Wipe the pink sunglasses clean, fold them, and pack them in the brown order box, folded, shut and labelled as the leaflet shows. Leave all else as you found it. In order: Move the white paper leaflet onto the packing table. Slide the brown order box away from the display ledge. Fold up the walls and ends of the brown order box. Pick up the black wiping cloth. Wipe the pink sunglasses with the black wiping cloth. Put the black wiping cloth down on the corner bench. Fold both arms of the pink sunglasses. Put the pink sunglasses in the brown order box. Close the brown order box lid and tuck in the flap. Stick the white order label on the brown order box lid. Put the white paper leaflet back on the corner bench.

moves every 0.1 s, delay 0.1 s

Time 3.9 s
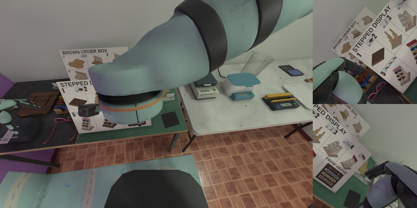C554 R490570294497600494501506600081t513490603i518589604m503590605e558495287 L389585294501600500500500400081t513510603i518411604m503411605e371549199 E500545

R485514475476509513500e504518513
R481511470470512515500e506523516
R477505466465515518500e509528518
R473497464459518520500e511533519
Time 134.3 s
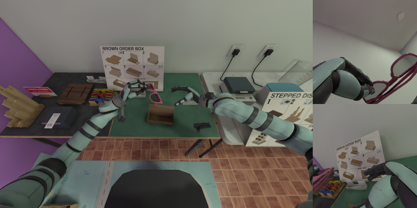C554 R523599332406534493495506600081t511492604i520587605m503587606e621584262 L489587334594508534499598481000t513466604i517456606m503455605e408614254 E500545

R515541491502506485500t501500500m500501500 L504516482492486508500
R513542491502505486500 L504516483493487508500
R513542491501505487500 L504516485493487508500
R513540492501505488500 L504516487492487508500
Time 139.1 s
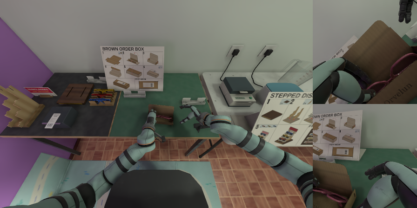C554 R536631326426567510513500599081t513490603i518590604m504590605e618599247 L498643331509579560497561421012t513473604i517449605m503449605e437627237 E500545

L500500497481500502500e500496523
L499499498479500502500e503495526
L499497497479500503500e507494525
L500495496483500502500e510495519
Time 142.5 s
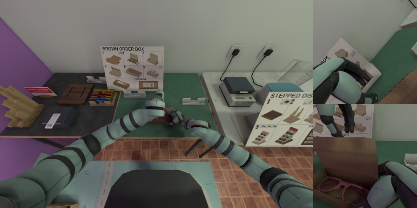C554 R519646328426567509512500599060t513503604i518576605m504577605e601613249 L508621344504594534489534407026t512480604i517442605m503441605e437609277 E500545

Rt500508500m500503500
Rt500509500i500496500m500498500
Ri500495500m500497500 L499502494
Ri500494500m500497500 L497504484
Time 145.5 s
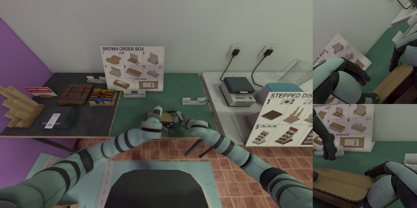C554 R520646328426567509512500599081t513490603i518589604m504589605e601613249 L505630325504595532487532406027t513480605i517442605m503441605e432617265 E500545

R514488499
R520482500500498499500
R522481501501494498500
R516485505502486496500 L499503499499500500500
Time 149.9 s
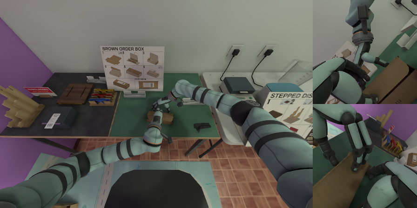C554 R509644339496597474402500518081t513490603i518589604m504589605e578582296 L506636326506584553490554416028t512482604i517441605m503441605e429618262 E500545

Rt504500500 L499506503494499500500
Rt503502501 L499506502493499501500
Rt503503501 L499506501491500501500
Rt504504501 L499505500486500502500e507497507
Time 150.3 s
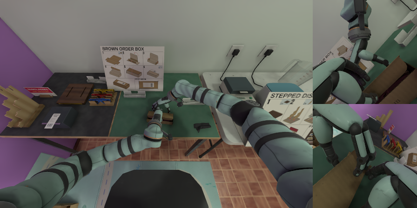C554 R509644339496597474402500517081t513490602i518589604m504589605e578582296 L506638328506588547490547412026t513480605i517441605m503441605e430618262 E500545

Rt503504501 L500504499482500502500e511497508
L500502497481500502500
Rt501502500i499500500 L499501494483500502500
Rt500501500i499500500 L500498494487500502500e512499504
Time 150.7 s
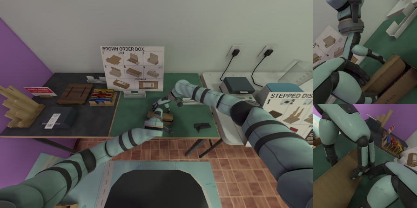C554 R509645339496597474402500517081t516493603i519590604m504589605e578582296 L506640327503597522489522403026t513479604i517441605m503440605e434617264 E500545

Rt497497500 L502494496490500501500e511496509
Rt497495500 L503492497491500501500m500503500e511495510
L503492496491500501500t499500500m500501500e511495509
L500496490t499501500e503497505
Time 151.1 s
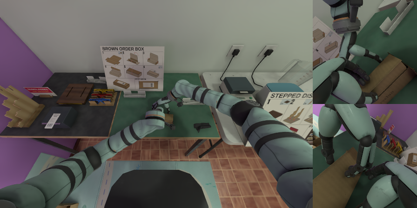C554 R509644339496597474402500517081t514491604i518589604m504589605e579581296 L507637325501600505488505401025t513479604i517441605m503441605e439616267 E500545

L498501484498500500500t499502500e495499502
L498505487e494499501
L499507494t500501500
L499508499
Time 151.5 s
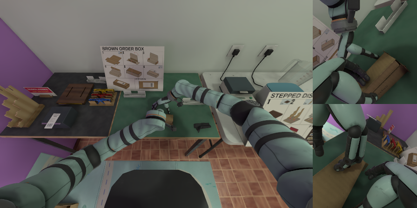C554 R509644339496597474402500518081t513489603i518589604m504589605e579581296 L507637320500600500488500401026t513480604i517441605m503442605e437616268 E500545

L499509499m500499500
L499508499m500499501
L499508499m500498501
L499507500i501500500m500499500
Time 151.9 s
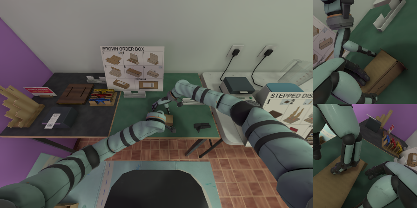C554 R509644339496597474402500518081t513490603i518589604m504589605e578582296 L507640319500600500488500401027t513480604i517441605m503441605e437616267 E500545

L499504500m500499500
hold
Li500500501
R500499500500501500500t499502501i500498501m500498500 L499501499500501500500t500498500i500501501m500501501
R503487500503506500500t499507501i500492501m500493500 L496491500501504500500t500495500i500504500m500504500
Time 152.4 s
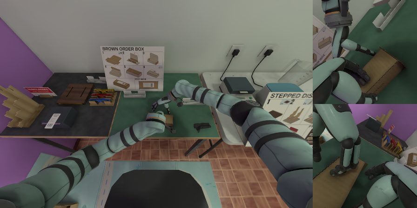C554 R509644339496597474402500518081t513490603i518589604m504589605e579582296 L507641319500600500488500401027t513480604i518442605m503441605e436616267 E500545

R507474500506511499500t499511501i500488501m500488500 L493479501501507499500i500506500m500505500
R511477499509517499500t500513501i500488501m500488500 L490475501501510499500t500495500i500506500m500506500
R513487499511522499500t500512500i500489500m500488500 L487478501502512499500t500498500i500502500m500501500
R514493499512523499500t500511500i500489500m500488500 L484483502502514498500t501488496i499508497m500504498e473487511
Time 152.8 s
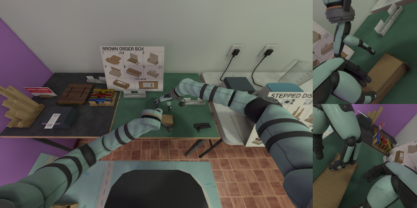C554 R512637340493598484406499534066t513500605i518578605m504579605e590575295 L504634320501600501478501402017t513476604i518446606m503445605e432614269 E500545

R514496499511523499500t500511500i500490500m500488500 L483487503502516498500t500499499i500502499m500501499
R513496499511523499500t500512500i500489500m500488500 L482488503502517498500t501490497i500507498m500504499
R513496500512523499500t500511500i500488500m500489500 L482489503502517498500t501486495i500510497m500506499
R514495501513524499500t500509500i500494500m500495500 L482488503502517498500t502481492i499513495m500507498
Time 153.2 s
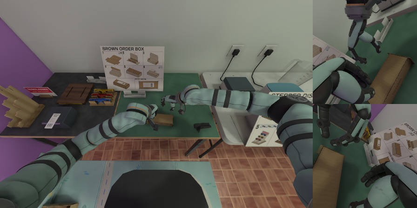C554 R518634340493600501420493560043t513511605i518567606m504566606e601570291 L498627321504600504459505409008t513470603i517451604m503448604e419609272 E500545

R514495501513524499500t500503500i500495500m500496500 L482488502502517498500t499508503i500493502m500498501
R514496501513524499500t500500499m500499500 L482488503502517498500
R514497502513524498500t501505499i500494499m500496499 L483488503502517498500
R513497502513525498500t500502500i500499500m500499500 L482488503502517498500
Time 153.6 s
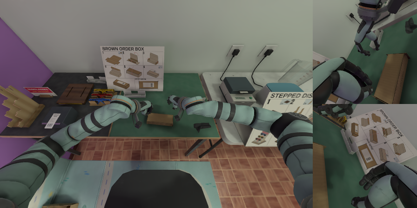C554 R525631342498597524450479584025t513520605i518557606m504558606e605582283 L490621323508599506434510425005t513467603i517451604m503450604e406601272 E500545

R513497501513525498500t500504499i500497499m500498499 L482489503501517498500
R514497501513524498500t500499500i500502500m500501500 L482489503501517498500
R514497501513524498500t500499500 L482488503502517498500
R513497501512525498500e477528490 L482488503503517498500
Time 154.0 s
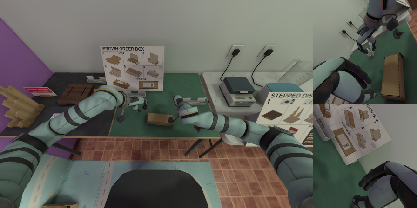C554 R531629343509592538478464591019t513523604i518554605m504556605e601595277 L483616324512599506419513443012t513473604i518448605m503448605e397593272 E500545

R513497501512525497500e474526491 L483489503502516498500
R513498502512525497500e471525490 L489493502501511499500
R513498502512525498500e469523491
R513498501512525498500e468520492
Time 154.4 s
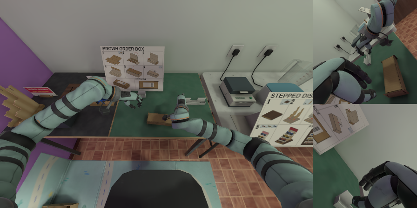C554 R537626344526584548510448585022t513522604i518556605m504557605e590607272 L477610326516598506408518464012t513473605i518448605m503448605e392587272 E500545

R513498501512525497500
R513498502512525497500 L499501499
R513498502512524498500
R513498502511524498500
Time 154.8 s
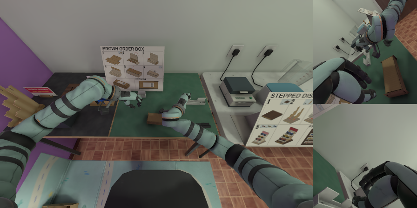C554 R545624346548572549540432561022t513522604i518556605m504557605e576614268 L476610326516598506408517466012t513473605i518448605m503448605e392587272 E500545

R512498502510523498500
R507500500506515498500
R502501499502506499500
hold
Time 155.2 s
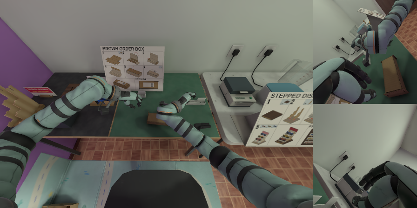C554 R550622347563565543554424537022t513522604i518556605m504557605e564616267 L476610326516598506408517466012t513473605i518448605m503448605e392587272 E500545

hold
hold
B500502504
R499501499 B500506513
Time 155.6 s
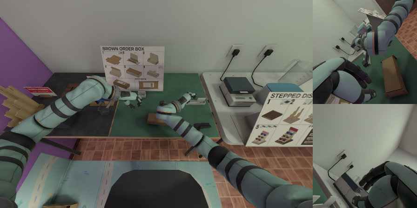C554 R551622346564564541554424535022t513522604i518556605m504557605e563616267 L476610326516598506408517466012t513473605i518448605m503448605e392587272 E500545

B500510522
R496500500500500499500 B500514531
B500519540
B500522548
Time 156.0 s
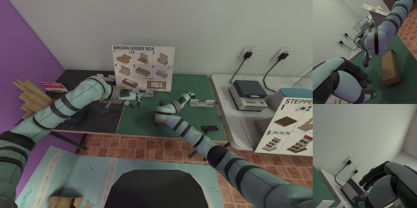C554 R549622347564564542554423535022t513522604i518556605m504557605e563616267 L475610326516599506408517466012t513473605i518448605m503448605e392588274 E500545

B500525556
B499529562
B499531567
B499533573
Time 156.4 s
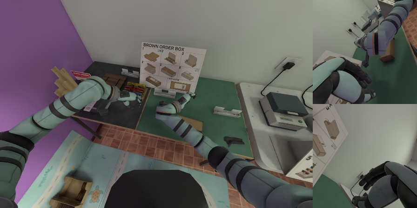C554 R550622345564564541554423535022t513522604i518556605m504557605e565616264 L476610324516599506408517466012t513473605i518448605m503448605e394587272 E500545

B498534576
B498536578
B499536580
B499536580
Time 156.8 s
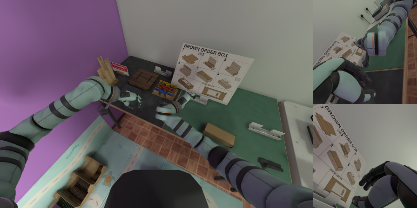C554 R550622345565564541554423535022t513522604i518556605m504557605e563616266 L476610324516598506408517466012t513473605i518448605m503448605e391587270 E500545

B498535578
B498534575
B499532572
B499531567
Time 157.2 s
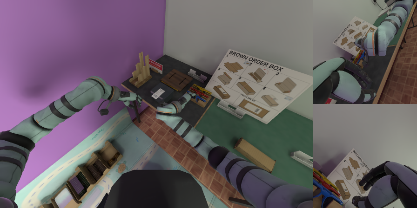C554 R551622345565564541554423535022t513522604i518556605m504557605e564616266 L476610324516598506408517466012t513473605i518448605m503448605e392587270 E500545

B499529562
B499524554
B500521546
B500518538
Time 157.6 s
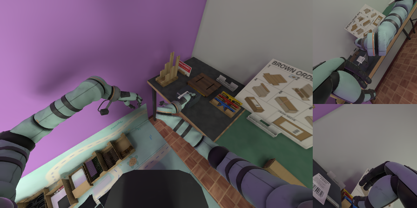C555 R551622345565564541554423535022t513522604i518556605m504557605e565616264 L476610324516598505408517466012t513473605i518448605m503448605e394587271 E500545

B500514530
B500509520
B500505510
hold
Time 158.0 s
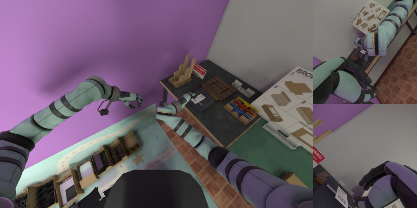C554 R551622345565564541554423535022t513522604i518556605m504557605e564617266 L477610324517598506408518466012t513473605i518448605m503448605e392587271 E500545

hold
hold
hold
hold
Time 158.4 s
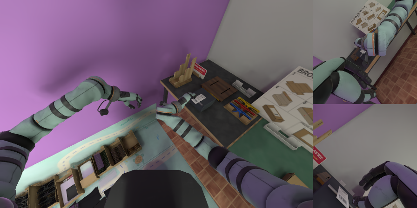C554 R550622345564564541554423535022t513522604i518556605m504557605e563617266 L476610324516599506408517466012t513473605i518448605m503448605e391587270 E500545

R506518502
R513534505500501500500
R515528507
R515514508
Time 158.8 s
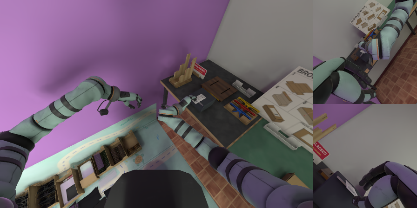C554 R554631347565564541554423535022t513522604i518556605m504557605e563617265 L476610324516598506408517466012t513473605i518448605m503448605e391587270 E500545

R513506508
R511502506
R506500503
hold
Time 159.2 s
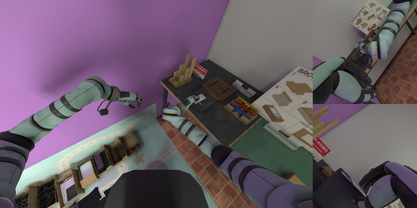C554 R559634350565564541554423535022t513522604i518556605m504557605e566616267 L476610324516598506408517466012t513473605i518448605m503448605e391587270 E500545

R499500499
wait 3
R499500499
hold
hold
Rt500504500i500495500m500495500
R499500499
Rt500504500i500495500
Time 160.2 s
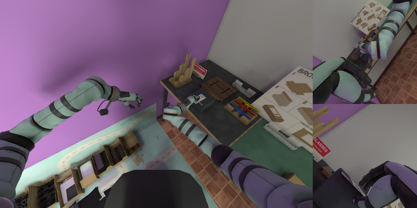C554 R560634351565564541554423535021t513522604i518556605m504556605e567616267 L476610324516598506408517466012t513473605i518448605m503448605e391587270 E500545

Rt500504500i500495500m500495500
Ri500495500m500495500
R499500499t500503500i500495500m500495500
Rt500504500i500494500m500495500
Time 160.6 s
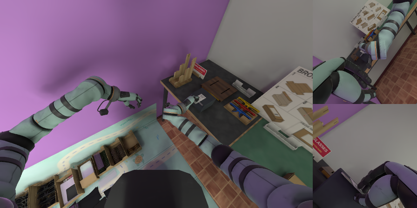C554 R560633351565564541554423535009t513528604i518548605m504549605e567616267 L476610324516598506408517466012t513473605i518448605m503448605e391587270 E500545

Ri500494500m500495500
Rt500504500i500499499m499500500
Rt500503499i500497498m500499499
Rt500507497i499495497m500497498
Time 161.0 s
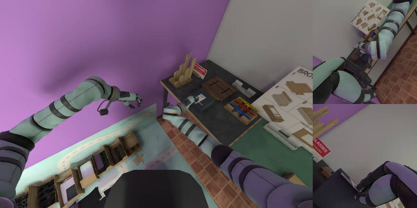C554 R560633351565564541554423535005t513529605i518545606m503547606e567616267 L476610325516598506408517466012t513473605i518448605m503448605e391587270 E500545

Rt501510496i499492497m501495498
hold
Re495502498
Rt500507498e489505493
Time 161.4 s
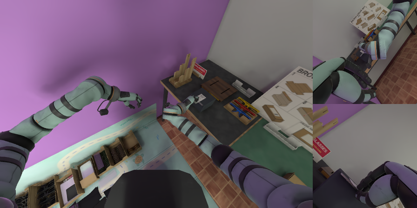C554 R560633351565564541554423535002t513532603i518545605m504547606e567616267 L476610325516598506408517466012t513473605i518448605m503448605e391587270 E500545

R499501499m500495498e488505492
R498495499e493502496
R497489497500499500500
R494484495500497500500t501506498i500492497
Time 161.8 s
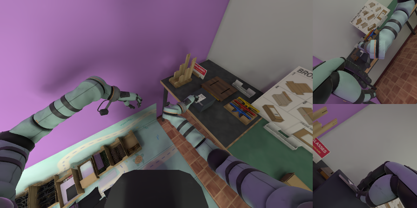C554 R560632351565564541554423535000t513533603i517544605m504545605e563618264 L476610325516598506408517466012t513473605i518448605m503448605e391587270 E500545

R492482493501493500500t501506498
R491485491501485501500i500494498
R490489490500478501500i499495498
R489491489500475501500t501507498e545495493
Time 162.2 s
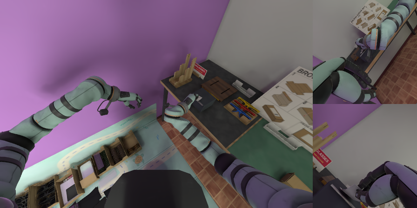C554 R557625348558565549550424541000t513533603i518542605m504544604e569619260 L476610324516598506408517466012t513473605i518448605m503448605e391587270 E500545

R488492488500474501500e547489496
R488493489500474501500
R488492490500474501500
R488492489499475501500
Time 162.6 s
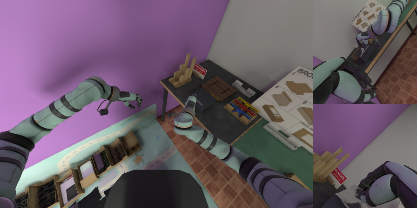C554 R550620344531566569529425559000t513534603i518542605m504544604e588616256 L476610325516598506408517466012t513473605i518448605m503448605e391587270 E500545

R489493489499475501500e543471504
R489492490500474501500
R489492491500474501500
R489492491500474501500
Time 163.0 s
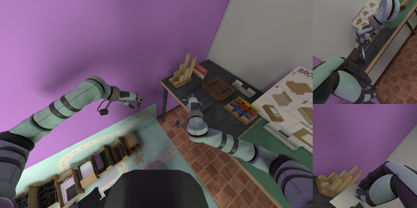C554 R544616340502566575506425566000t513534603i518542605m504544605e606605256 L476610325516598506408517466012t513473605i518448605m503448605e391587270 E500545

R489492491500474502500e531459506
R489492491499474502500
R489492492499474501500
R488492492500474501500
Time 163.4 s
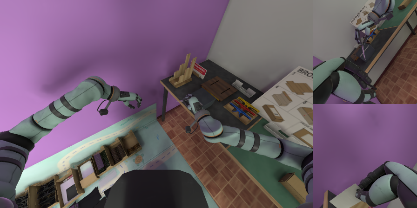C554 R538613336473567570482425564000t513534603i518542605m504544605e619589258 L476610325516598506408517466012t513473605i518448605m503448605e391587270 E500545

R488491492500474502500
R489491492499474502500
R488491492499473501500
R485491492500473501500
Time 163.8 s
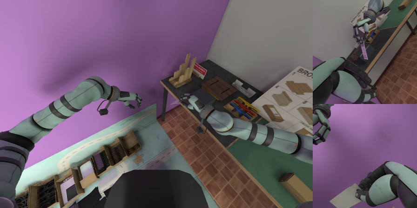C554 R532608331447566553460425553000t513534603i518542605m504544605e624580257 L476610325516598506408517466012t513473605i518448605m503448605e391587270 E500545

R488494493499474500500
R492495494499476500500
R490493493499475502500
R487492493499474502500
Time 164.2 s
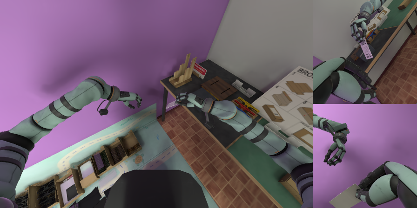C554 R528606328432566532445425537000t513534603i518542605m504544605e617597251 L476610325516598506408517466012t513473605i518448605m503448605e390587270 E500545

R487492493500477501500
R492495495500486501500
hold
hold
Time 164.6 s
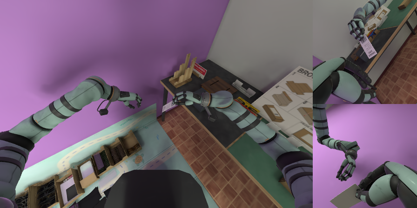C554 R523603325424564509438424518000t513534603i518542605m504544605e612598258 L476610324516598506408517466012t513473605i518448605m503448605e391587270 E500545

R499500499
hold
B500498495
B501495486
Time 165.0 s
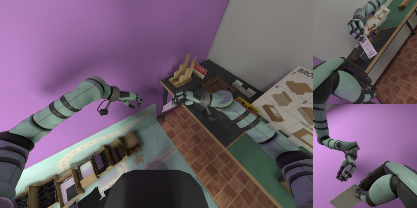C554 R523602325424564508438424518000t513534603i518542605m504544605e611598259 L476610324516598506408517466012t513473605i518448605m503448605e391587270 E500545

B501492476
B501489467
B502485459
B502482451
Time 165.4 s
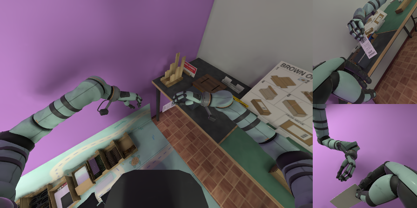C554 R523602325424564508438424518000t513534603i518542605m504544605e610598260 L476610324516598506408517466012t513473605i518448605m503448605e389587268 E500545

B502480444
Rt502507498m500497499 B502478437
B502476431
B502475427
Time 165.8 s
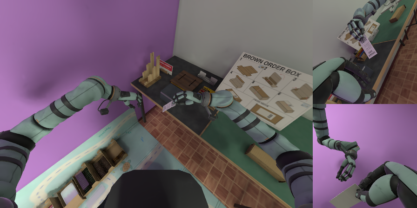C554 R524602326424564509438424518000t513534603i518542605m504544605e610598263 L477610325517598506408518466012t513473605i518448605m503448605e390587269 E500545

B502474424
B503472421
B503472420
B502473421
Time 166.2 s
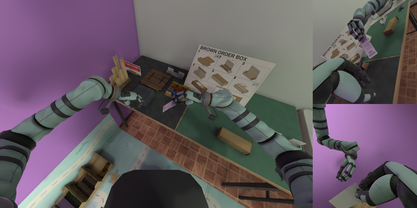C554 R524603326424564508438424519000t513534604i518542605m504544605e609598262 L476610325516599505408517466012t513473605i518448605m503448605e388587267 E500545

B502473422
B502474425
B502475428
B503476433
